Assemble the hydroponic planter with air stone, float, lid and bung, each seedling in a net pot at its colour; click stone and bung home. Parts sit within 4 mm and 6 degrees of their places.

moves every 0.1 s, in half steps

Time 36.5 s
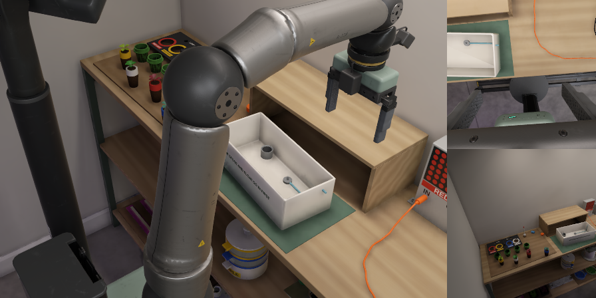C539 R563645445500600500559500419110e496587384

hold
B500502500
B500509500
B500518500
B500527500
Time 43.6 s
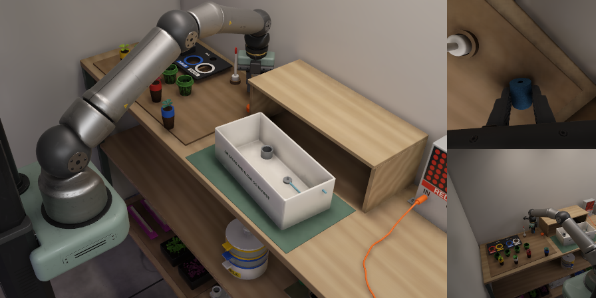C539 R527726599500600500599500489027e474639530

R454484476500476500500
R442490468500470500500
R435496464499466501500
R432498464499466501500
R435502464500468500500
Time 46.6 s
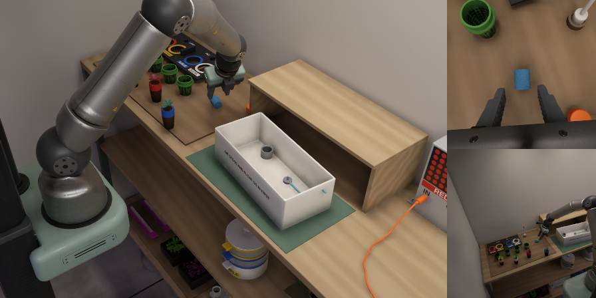C539 R498717579483590541592500539044e474610491

hold
hold
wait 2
R500514503503500503500
R499528507507500504500
R496540516510502504500
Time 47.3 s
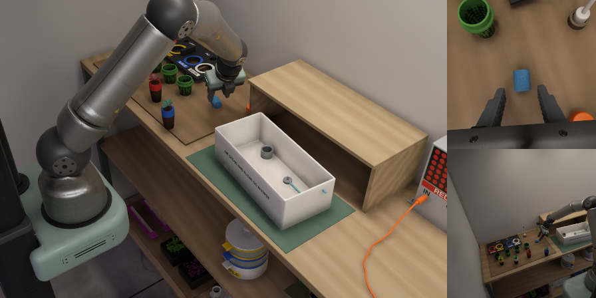C539 R498720579482588543592500539044e477612490

R489544523510502504500
R492538520
R496524513
R496510507501500501500
hold
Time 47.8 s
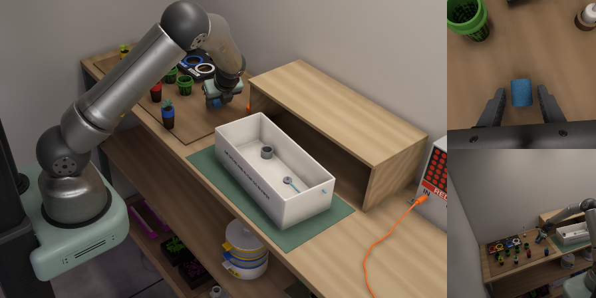C539 R496728584480586547592501538044e483618492

hold
hold
R500500500500500500460
R500500500500500500460
R500500500500500500471
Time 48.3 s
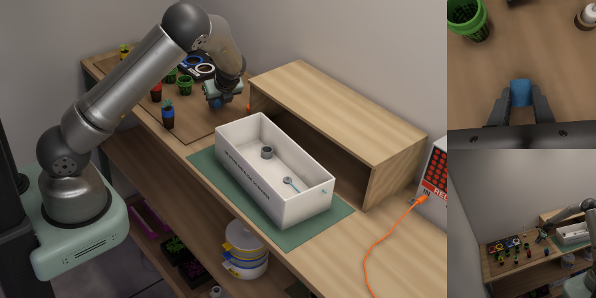C539 R497728584480586547593501538027e483619492

hold
R500496500499500499500
R500488500497500497500
R500484497491502495500
R501486493480504492500
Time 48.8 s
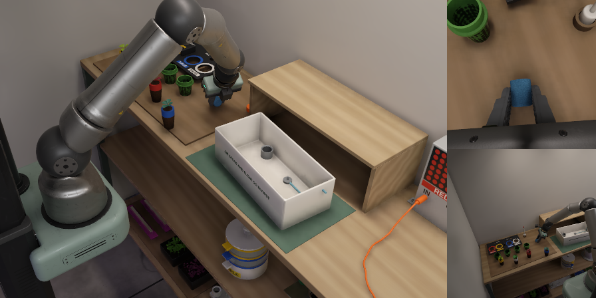C539 R497726583483589543593500537027e480616494

R498488493471504490500
R500490489468506487500
R499492483466506487500
R498494482466506487500
R498496482466506487500
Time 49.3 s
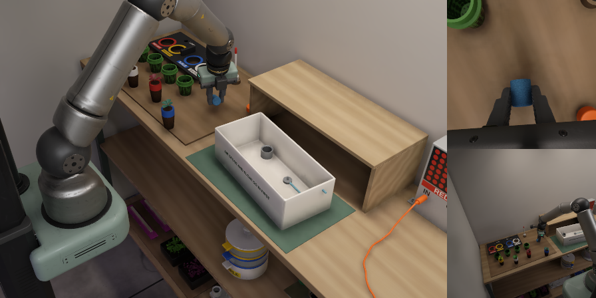C539 R496723579495599514595500532027e465610507

R499498480466506487500
R499498480464506489500
R498498482466506490500
R498500482466506490500
R496500480464506491500
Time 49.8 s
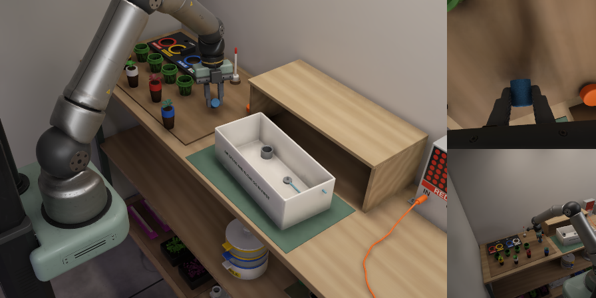C539 R496723574505598481596500526027e457612519

R496498480464506491500
R496498480466506490500
R498500482464506491500
R498500482464506491500
R498500482464506491500
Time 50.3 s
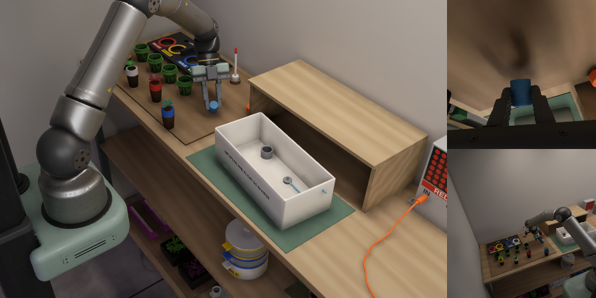C539 R495722568511585449598500520027e453620531

R496498480464506491500
R496500480464506494500
R496500480464506494500
R497500483464506494500
R497500483464506494500
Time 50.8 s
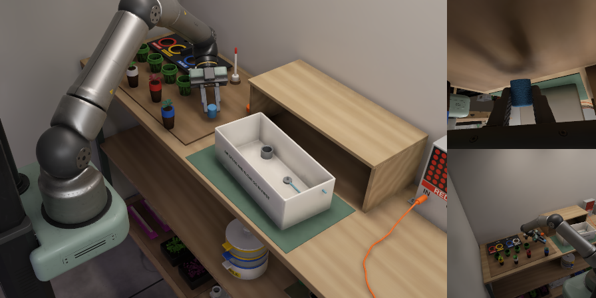C539 R494722563511563423599500515027e452633542

R497502483469504495500
R498506482474504495500
R497514486483502498500
R498520493
R500516497
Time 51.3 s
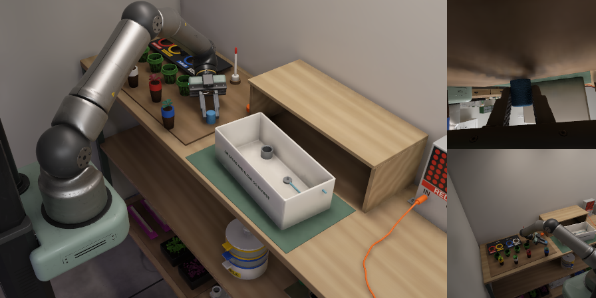C539 R493725560511549413599500513027e451642547

hold
R500504500500500500517
R500502500
hold
hold
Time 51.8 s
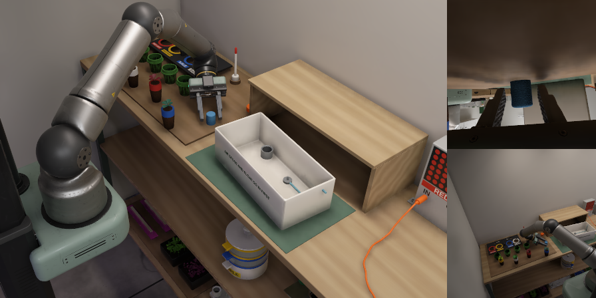C539 R493726560511549413599500513044e452643548

R500500500503500500500
R500500500507500501500
R500500500514500502500
R500500500524502503500
R499500501533502503500
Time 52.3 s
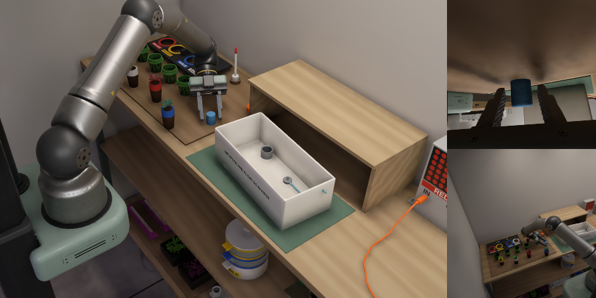C539 R493726560510558419599500512044e452637544

R500500503537500504500
R500500503538500506500
R501500501538500506500
R499500501537500504500
R499500501537500504500
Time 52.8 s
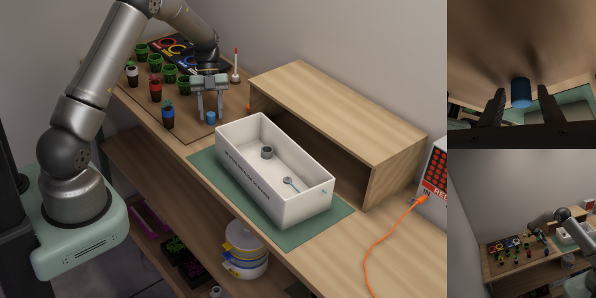C539 R493726560507585448599500512044e453621532

R499500501537500504500
R500500503537500504500
R500500503538500506500
R500498503538500506500
R500498503537502504500
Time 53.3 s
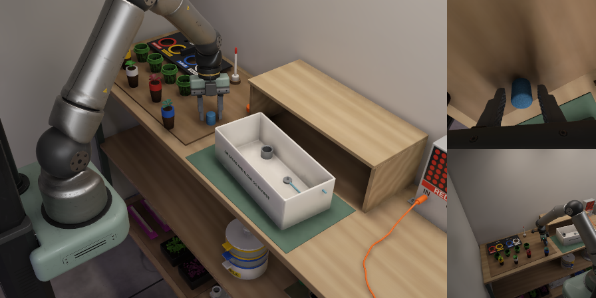C539 R493726561503597478599500512044e455609517

R500500503534502504500
R500500503527500503500
R500498500517500502500
R500498500510500501500
hold
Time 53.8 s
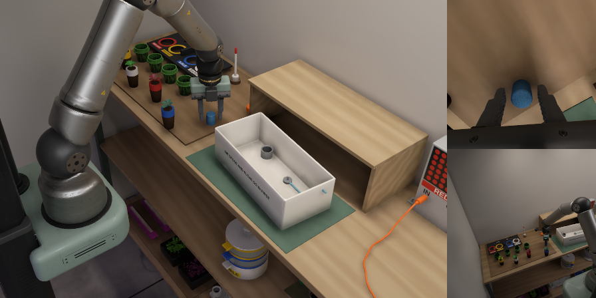C539 R493726561500600500599500511044e456604508

hold
hold
R500500500500500500460
R500500500500500500460
R500500500500500500468
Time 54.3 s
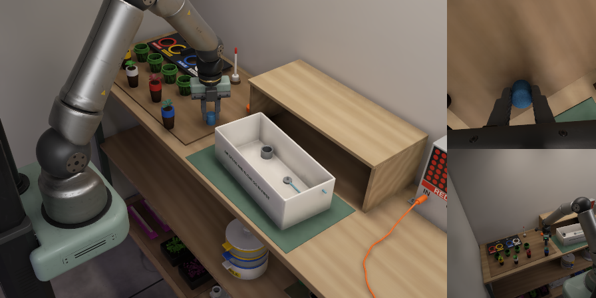C539 R493726561500600500599500511026e456604508

hold
R500494500
R500480500500502500500
R504458496500508500500
R511434485500518500500
R523422469500526500500
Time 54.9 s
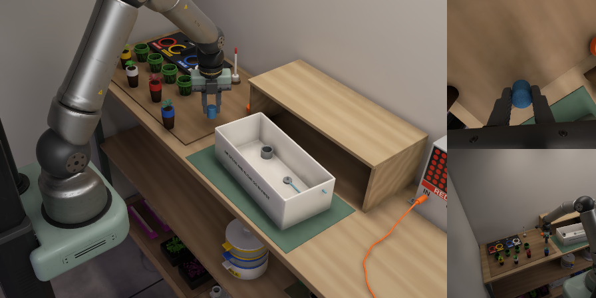C539 R494717560501600500600499504026e453601504

R537424455500530500500
R549436439499530501500
R557448427499530501500
R561460423500532500500
R565470421500532500500
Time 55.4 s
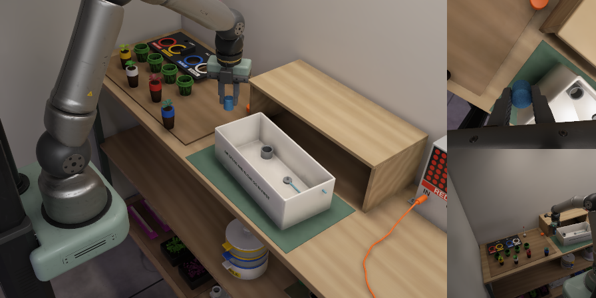C539 R508700543500600500597500475026e449595492

R566478420500530500500
R565484418500530500500
R566488417499530499500
R566492417499530499500
R565496418500532500500
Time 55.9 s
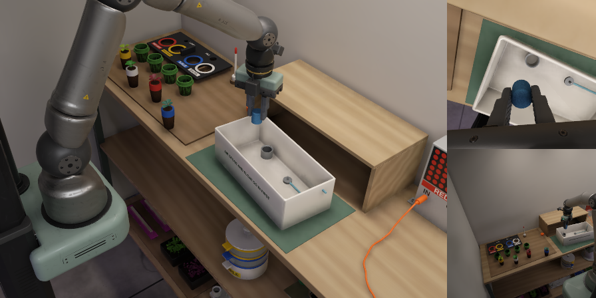C539 R526696520500600500585500448026e453595486

R566500417500532500500
R564506420500526500500
R558510426500516500500
R546514442499508499500
R530516465499504499500
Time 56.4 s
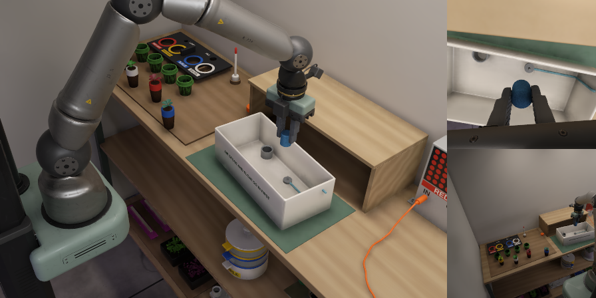C539 R542698499500600500573500432026e463600483

R515512484
hold
hold
hold
R500510500
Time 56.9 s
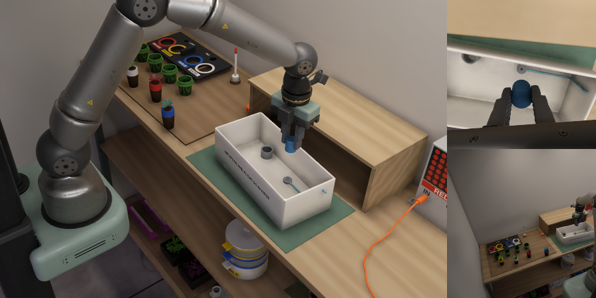C539 R544700497500600499572499431026e464600482

R501526499
R501544499
R501556499
R500564500
R500562500
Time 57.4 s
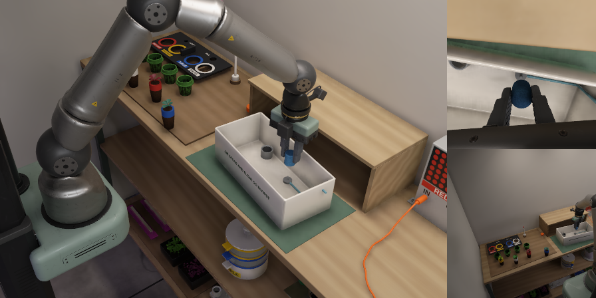C539 R544712497500600499572499431026e469604484

R500550500
R500538500
R499526501
R499520501
R500518500
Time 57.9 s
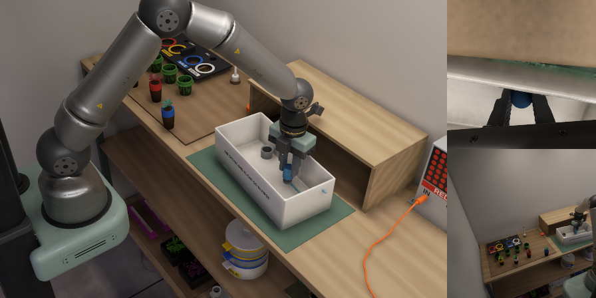C539 R544722497500600499572499431026e474608485

R500518500
R500518500
R500518500
R500524500
R500528500
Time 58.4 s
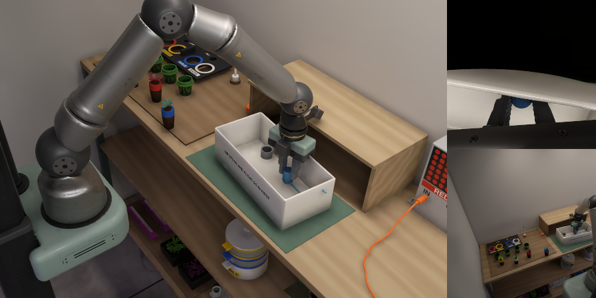C539 R544724497501600500572499431026e475609485

hold
hold
R499520499
R499512499
R499504499
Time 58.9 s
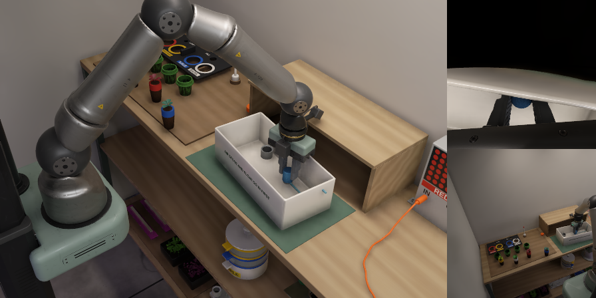C539 R544724497501600500572499431026e475609485

R499496499
R499494499
hold
hold
R499494499500500500514
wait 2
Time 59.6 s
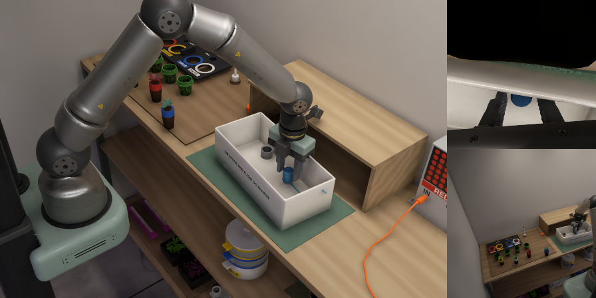C539 R544724497501600500572499431040e474608485

hold
R500494500
R500480500
R500458503500500500490
R496436507
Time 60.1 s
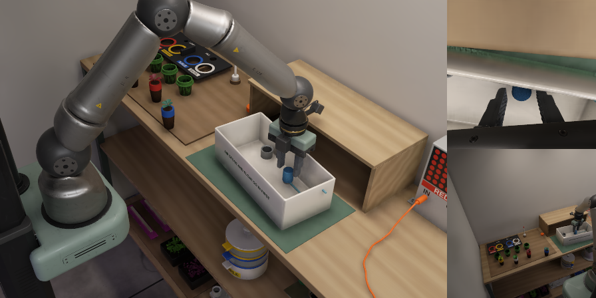C539 R544719497501600500572499431031e472606484

R485424522501500499500
R472420542
R461428559503500497500
R456442574
R456456582504500498500
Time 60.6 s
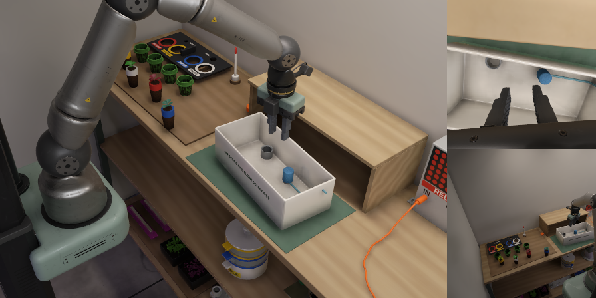C539 R536699510503600502572499431030e458598485

R457466591
R459472593503500497500
R461476598
R461480598504500498500
R465486599504500498500
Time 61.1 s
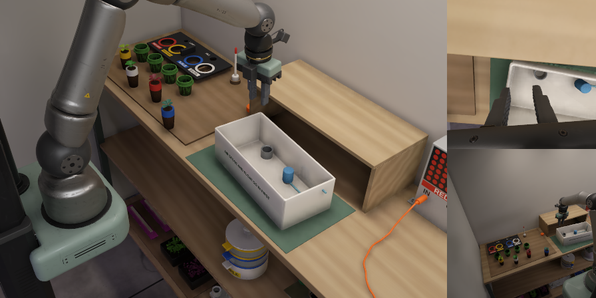C539 R525691536505600505572499431030e451596491

R470488600503500497500
R471490602503500497500
R473490603504500498500
R475494603504500498500
R477496604503498497500
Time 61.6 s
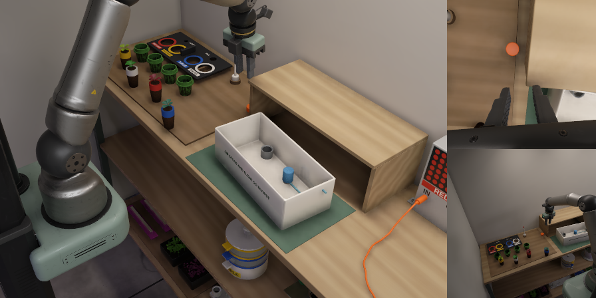C539 R517688562507600507572500431030e451599502

R478496605503498497500
R481498605503500497500
R485500604506500497500
R487500605506500497500
R490502605
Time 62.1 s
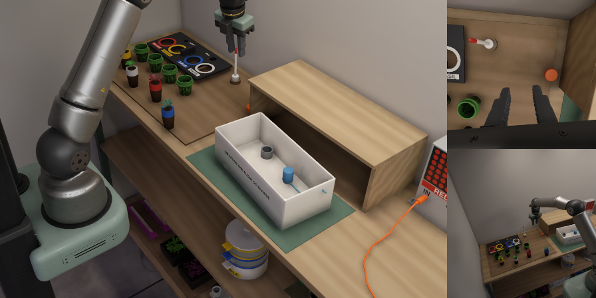C539 R512688594510599510573500431030e454609517

R492506602503500497500
R496510595
R497510577503500497500
R500514550
R499508524
